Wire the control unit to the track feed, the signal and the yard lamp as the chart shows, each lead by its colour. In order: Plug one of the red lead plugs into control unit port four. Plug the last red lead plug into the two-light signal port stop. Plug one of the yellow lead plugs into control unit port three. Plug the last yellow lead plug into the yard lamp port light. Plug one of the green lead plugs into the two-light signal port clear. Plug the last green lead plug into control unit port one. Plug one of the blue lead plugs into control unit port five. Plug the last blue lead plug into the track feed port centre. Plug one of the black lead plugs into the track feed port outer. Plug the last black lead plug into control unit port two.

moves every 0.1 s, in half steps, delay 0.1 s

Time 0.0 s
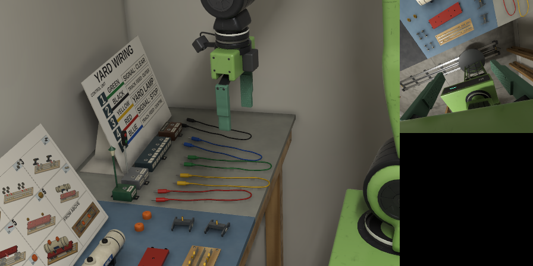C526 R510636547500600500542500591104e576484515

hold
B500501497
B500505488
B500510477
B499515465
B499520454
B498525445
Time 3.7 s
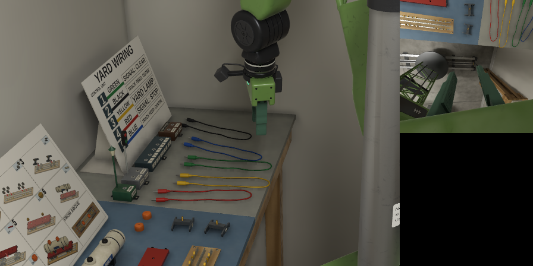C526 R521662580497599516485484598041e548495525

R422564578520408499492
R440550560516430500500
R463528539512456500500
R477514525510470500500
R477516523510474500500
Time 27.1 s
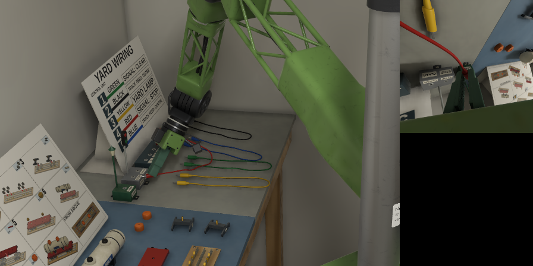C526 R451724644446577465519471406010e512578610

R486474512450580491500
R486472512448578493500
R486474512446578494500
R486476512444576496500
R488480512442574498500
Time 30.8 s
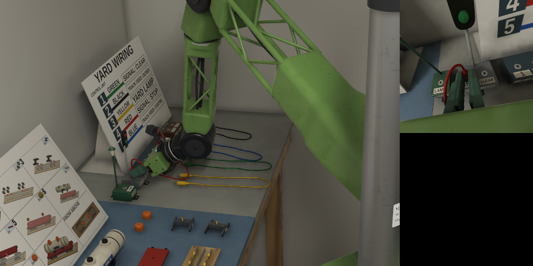C526 R436727657419553525528499596010e504584610

R502500500
R502498500
hold
hold
R502500500500500500511
hold
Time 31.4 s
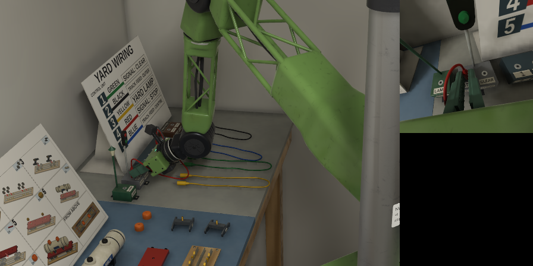C526 R436727657420555524528499596010e504583609

R506498498
R514492496500500498503
R532478491
R548466485
R556462484502498500500
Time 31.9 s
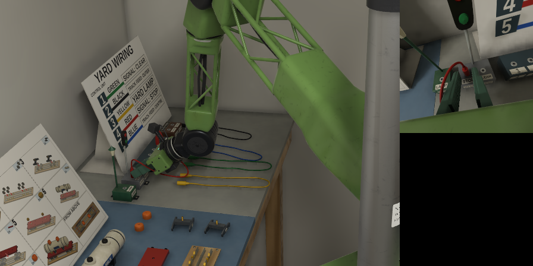C526 R440725656420555524528499596024e507580609

R554464484508492496500
R548472487524480489500
R538478493541466481503
R530488497553454476500
R528490501559448474500
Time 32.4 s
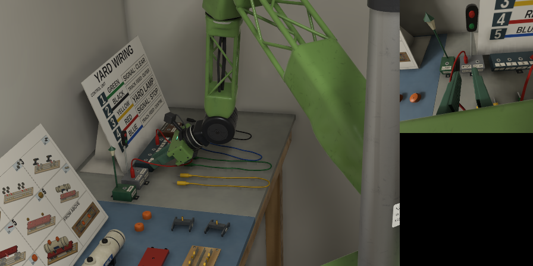C526 R453717653421557523514480597024e517570608

R526490501563446474500
R524490499563446474500
R524492499561444474500
R526492501561442474500
R528492501559442474500
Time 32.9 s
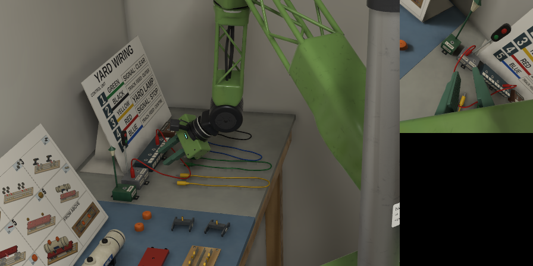C526 R460714652425564519460434564027e522564606

R526496501559442474500
R526508499557440476500
R526520499555438476500
R526528501553436476500
R526530501551436475500
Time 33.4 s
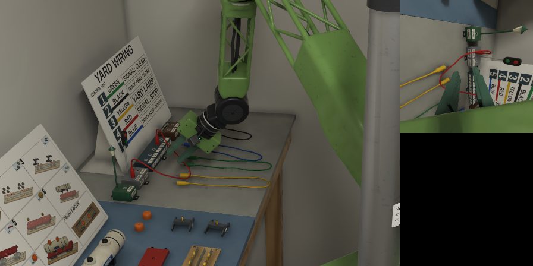C526 R467715652432571516427432492027e525561605

R526532501551436475500
R528532499549434477500
R528532499547432477500
R528532501547432479500
R524530499545434479500
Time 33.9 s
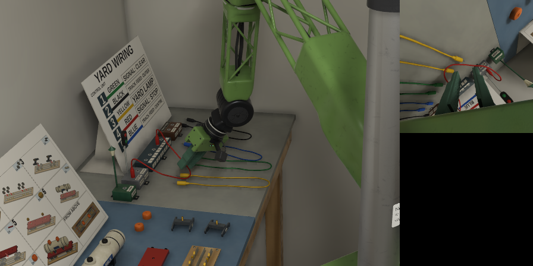C526 R475724652440579511443467424027e527564608

R522528499539438481500
R516520500526456487500
R510510500514476492500
hold
R500500500502498500500
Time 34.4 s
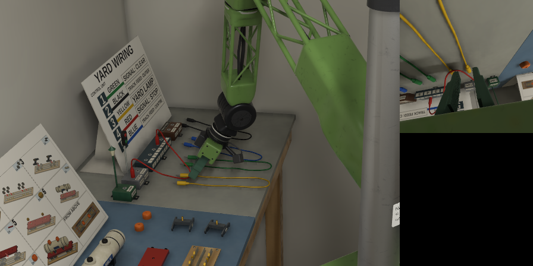C526 R480730652447584509482499402027e527567610

hold
R500502500
R498502498500500500497
R496510500
R492520500498500500493
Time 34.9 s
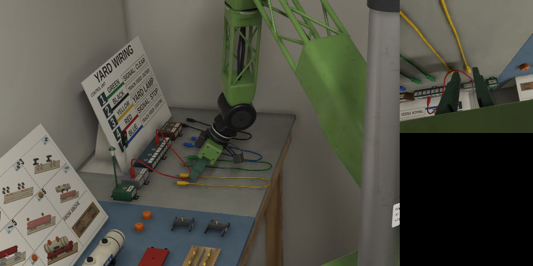C526 R480730652446584509483500401027e527567610

R482528501
R474530503
R470524505
R470514505
R478506503
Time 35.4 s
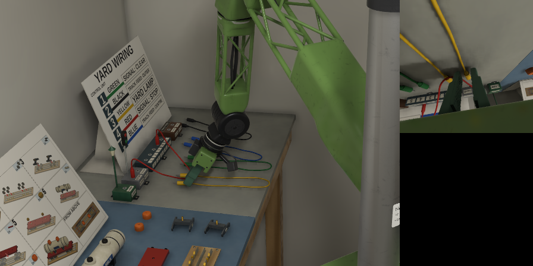C526 R474736653447584508484499401020e522574612

R488504502
R496502502
hold
R498502500500500500480
hold
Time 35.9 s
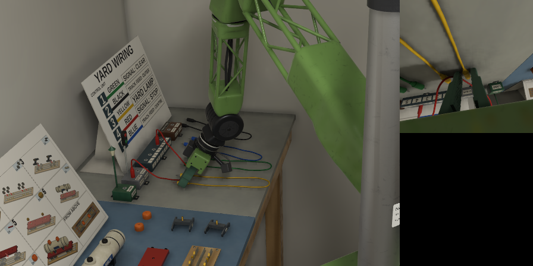C526 R471737654447584509483500401020e520575612

hold
hold
hold
hold
hold
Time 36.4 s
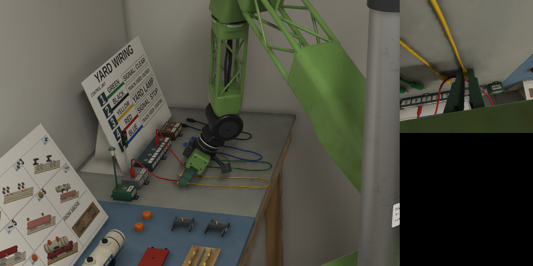C526 R471737653447584509484500401010e520575612

hold
R504498500
R510494498
R520488497
R526480497500502500500
R518466503494510504500
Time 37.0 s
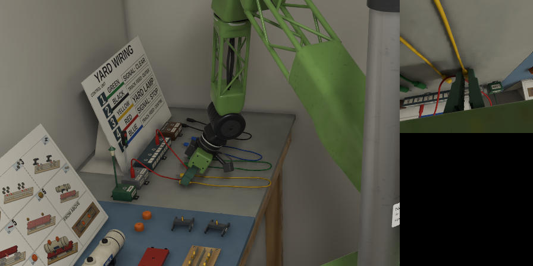C526 R473736653447584509483500401010e522574612

R504454510488522506500
R491456522476540511500
R481460531466556515500
R479466539461564519500
R477468539461564519500
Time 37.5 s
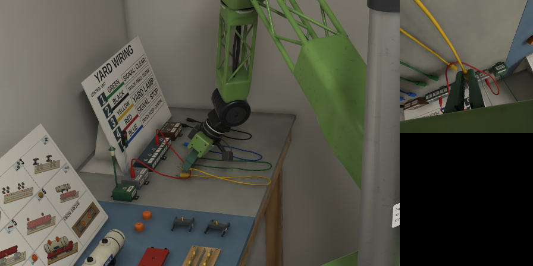C526 R474726657443581510457481412010e525567609

R477468539459564521500
R477468537457564523500
R477468537457562523500
R477468539455560523500
R477472537453558523500
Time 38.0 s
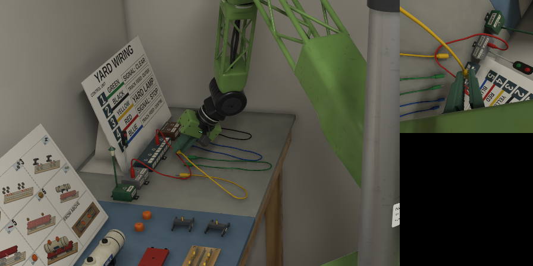C526 R468717668436575516426444464010e526566609

R477474537453556525500
R477484537453556525500
R477496537449556525500
R477508537447554524500
R477512539447552524500
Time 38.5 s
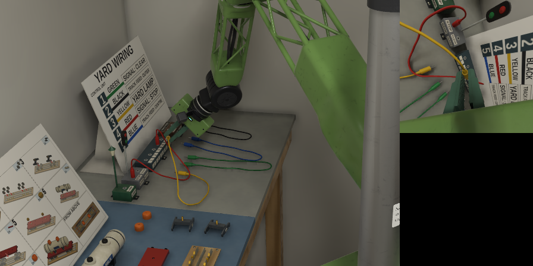C526 R461712678430568520439428532010e526569611

R477514537447552526500
R479514535445552526500
R479512537445550526500
R477514537443548526500
R477514537443548526500
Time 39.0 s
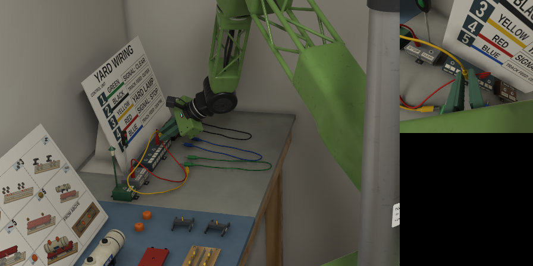C526 R455715688424561522483449585010e525579616

R477516537443546526500
R479518533447540524500
R479524525461528519500
R483524518478518511500
R490518508
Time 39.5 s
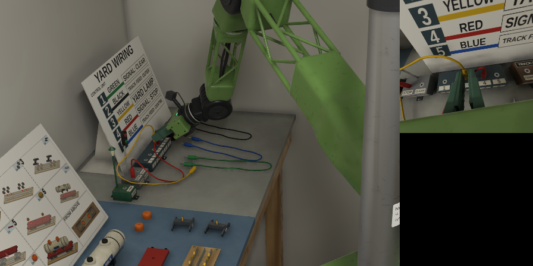C526 R449720697420555523525496597010e523590621

R496512502
R500504500500502500500
hold
hold
R500490502
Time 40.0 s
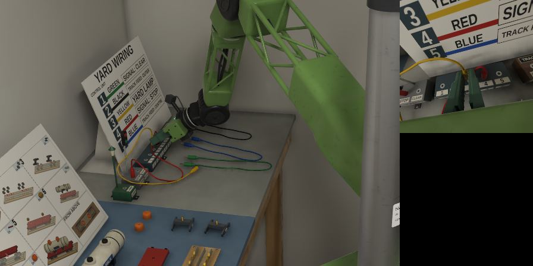C526 R448723698420554524529500596010e522593622

R498478502
R498460500
R498452500
R500456500
R500470502
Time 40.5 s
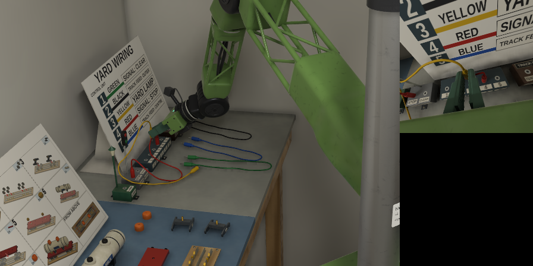C526 R448716698420554524529500596010e522587619

R498488502
R498496500
hold
hold
R498506502
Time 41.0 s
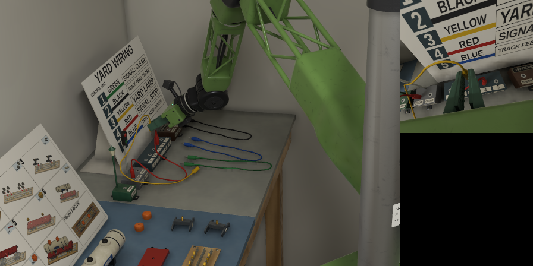C526 R447712698420554524529500596010e523584618

R496516504
R494530504
R496542502
R500544498
R506536498
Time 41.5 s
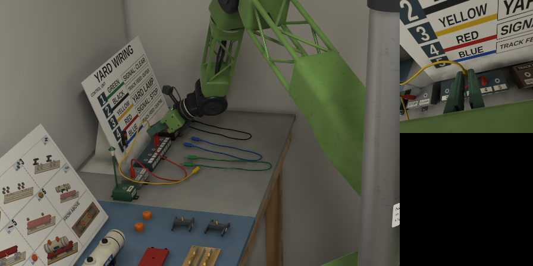C526 R446718699420554524529500596010e521589620

R510524496
R510512498
hold
R502500500
hold
